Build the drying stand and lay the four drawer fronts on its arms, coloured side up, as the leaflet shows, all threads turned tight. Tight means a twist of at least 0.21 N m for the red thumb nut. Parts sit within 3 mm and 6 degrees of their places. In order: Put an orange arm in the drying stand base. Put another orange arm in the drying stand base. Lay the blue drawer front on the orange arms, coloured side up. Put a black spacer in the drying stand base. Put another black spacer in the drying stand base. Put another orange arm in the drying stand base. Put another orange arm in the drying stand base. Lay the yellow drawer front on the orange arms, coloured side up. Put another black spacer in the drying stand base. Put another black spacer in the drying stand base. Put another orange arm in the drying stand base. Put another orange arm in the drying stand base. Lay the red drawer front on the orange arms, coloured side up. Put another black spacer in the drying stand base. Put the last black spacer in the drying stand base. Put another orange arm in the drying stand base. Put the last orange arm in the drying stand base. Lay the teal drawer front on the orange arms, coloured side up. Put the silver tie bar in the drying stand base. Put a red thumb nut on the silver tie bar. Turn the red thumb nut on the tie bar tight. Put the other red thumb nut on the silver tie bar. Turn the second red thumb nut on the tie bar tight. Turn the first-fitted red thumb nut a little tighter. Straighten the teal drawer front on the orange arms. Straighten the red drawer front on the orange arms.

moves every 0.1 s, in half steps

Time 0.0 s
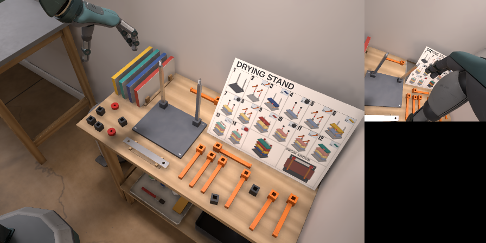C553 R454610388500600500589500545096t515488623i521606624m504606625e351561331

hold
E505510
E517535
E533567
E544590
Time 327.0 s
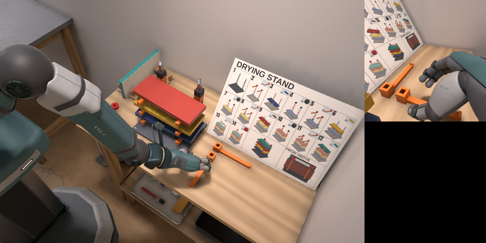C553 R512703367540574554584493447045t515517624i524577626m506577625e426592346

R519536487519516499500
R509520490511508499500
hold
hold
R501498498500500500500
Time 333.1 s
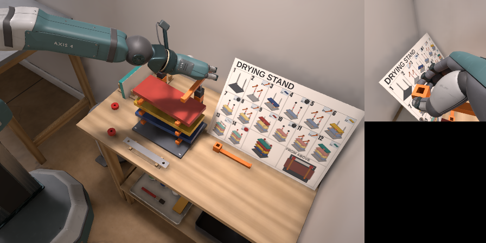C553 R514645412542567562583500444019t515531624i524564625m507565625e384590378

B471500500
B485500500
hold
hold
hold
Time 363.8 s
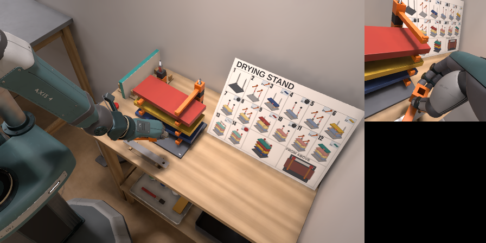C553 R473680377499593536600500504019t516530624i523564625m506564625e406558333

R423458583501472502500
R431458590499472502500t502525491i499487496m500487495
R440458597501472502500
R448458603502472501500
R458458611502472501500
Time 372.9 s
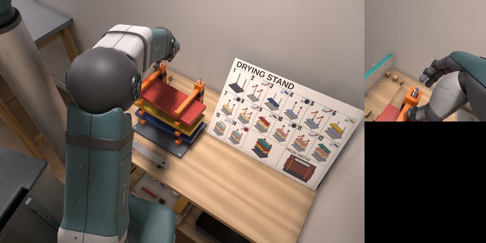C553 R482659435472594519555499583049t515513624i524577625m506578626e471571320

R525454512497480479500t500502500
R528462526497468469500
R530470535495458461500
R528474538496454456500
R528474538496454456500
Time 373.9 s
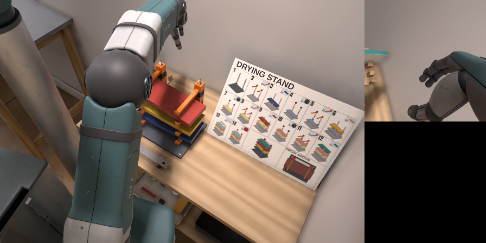C553 R495644447518598511499490599047t515516624i524577625m506578626e474578328

hold
hold
B502500500
B507500500
B510500500
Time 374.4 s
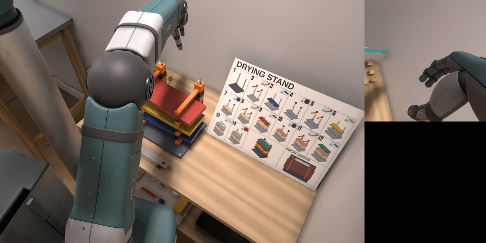C553 R497644447518598510499490599047t515516624i524577625m506578626e475578328

B508500501
B503500510
B500500526
R496500499 B499500545
R498498499 B499500559
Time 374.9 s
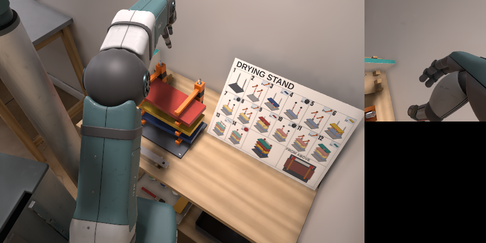C553 R483644450516598512490490599047t515516624i524577625m506578626e473578329

R497498500 B500500566
B500500567
R500500500500500500500 B500500561
R501500499 B500500550
B500500533
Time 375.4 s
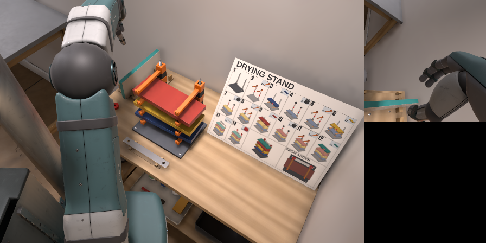C553 R444644453514598515469490595047t515516624i524577625m506578626e459578332

B500500514
R504498499
hold
R502500499
hold
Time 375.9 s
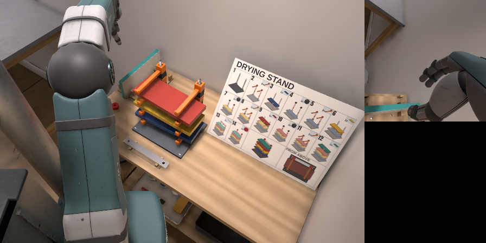C553 R442644453514598515468490594047t515516624i524577625m506578626e458578332

hold
hold
R503528510501488489500
R507560522504476476500
R512588531505468468500
R516598536509462463500
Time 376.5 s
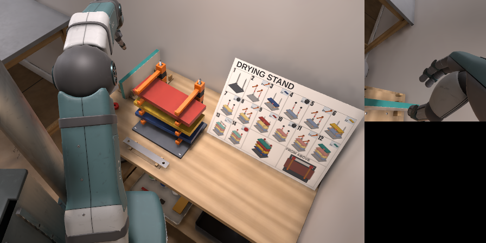C553 R444655457524595520454493589047t515516624i524577625m506578626e458583337

R516604536509460460500
R514604537508460461500
R513596533507464464500
R512582529508470468500
R509562521506476475500
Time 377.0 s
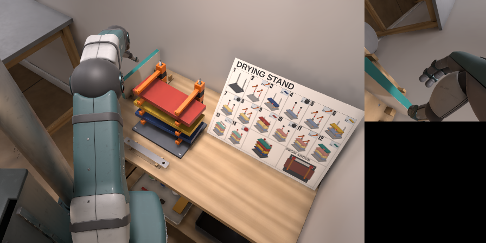C553 R448679466545581537428508569047t515516624i524577625m506578626e457599347

R507548515504482482500
R505526509503490490500
R502508503502496496500
hold
hold
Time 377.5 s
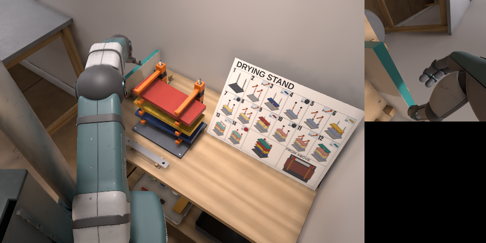C553 R450685469548576543423513562047t515516624i524577625m506578626e457604350

R501524502
R505546503
R509554508500502500500
R511544511
R513532510500502500500
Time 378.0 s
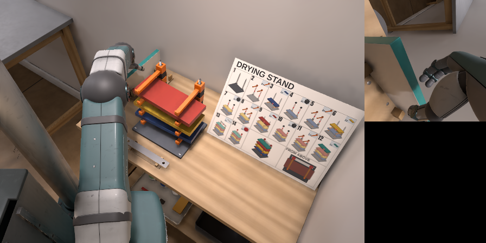C553 R451695470549576542424514563047t515516624i524577625m506578626e457611353

R513524510500502500500
R510518510
R508514507500502500500
hold
hold
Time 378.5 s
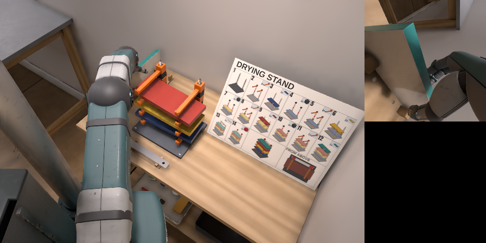C553 R454700472549577541425514564047t515516624i524577625m506578626e458617354

hold
R500500500
Rt500505500i500495500m500493499
Rt500512500i500489500m500487499
Ri500489501m500487500
Rt500510500i500489500m500488500
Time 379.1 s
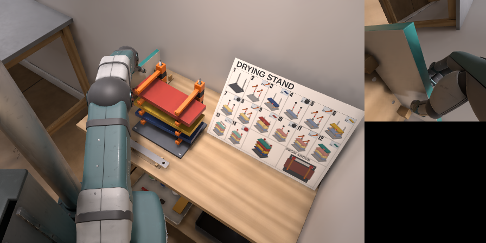C553 R454700472549577541425514564024t515526624i524567626m506565625e458617354

Rt500509500i500489500m500495500
Rt500509500i500494500m500494500
Rt500499500i499500500m500499500
Rt501509497i498495498m499493497
Rt503521492i498489496m499489494
Rt503527489i498487495m499486493
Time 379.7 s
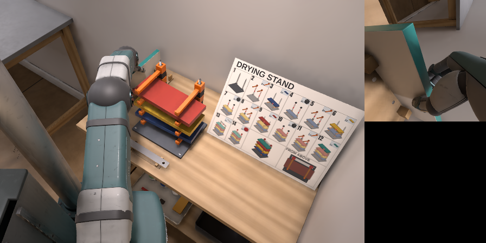C553 R454700472549577541425514564014t515531624i524560625m506560625e458617354

Rt503528488i498486494
R502488499t503529488i497484494m499484493
R502478499
R500468500
R502464499t503527489i498486495m500485493
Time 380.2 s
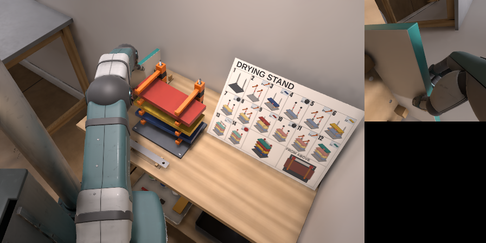C553 R454697472549577541425514564013t515532624i524559625m506559625e458615354

R502452499t503525490i498487495m500486493
R502442499t502524491i498488496m499487494
R502424499t502522492i498489496m498488495
R503418498t501521492
R502420499t501520493i498489496m499489495
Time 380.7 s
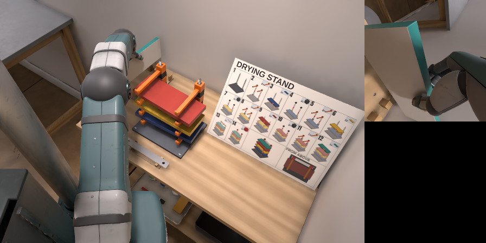C553 R454681472549577541425514564013t515532624i524560625m507560626e459606351

R502432499t501519493i498490496
R500460500
hold
hold
R507484487503502500500t501521492i497489496m499488494
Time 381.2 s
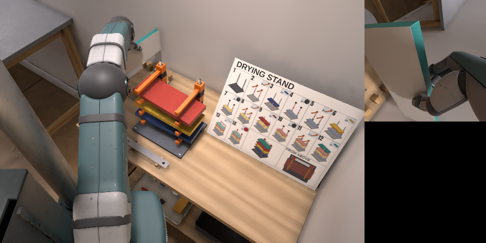C553 R454672472549577541425514564013t515532624i524560625m507560626e459603349

R515470470505506503500
R523452451508508507500
R527446441511510507500t501522492i498488496m498487494
R533436431512510509500
R536430426512512509500
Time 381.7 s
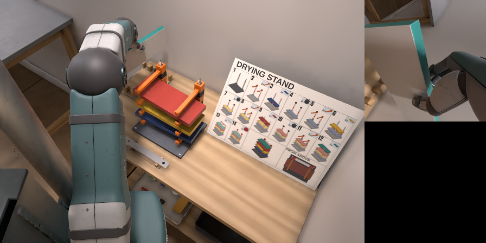C553 R459661460548576544429504570013t515532624i523560625m506559626e462584338

R538424422512512509500
R539424421513514510500
R541424419513514510500
R541424419513514510500
R541424419513514510500
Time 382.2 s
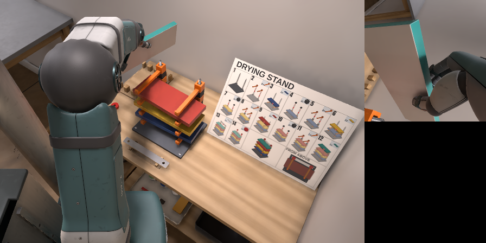C553 R469642440546574548437489577013t515532624i523560626m506559626e465564315

R542424421516514510500
R549430421517516512500
R559438420521520514500
R576456425526524517500t500521493
R589476432530528519500
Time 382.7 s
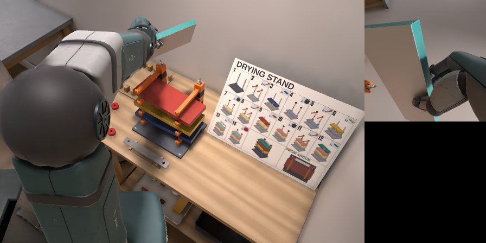C553 R482626420546571554453468582013t515532624i523560625m506559626e467555291

R596492440533530520500
R595498446535528518500
R583500453531524514500i499490496m500488494
R567500463524520511500
R541498481515512506500
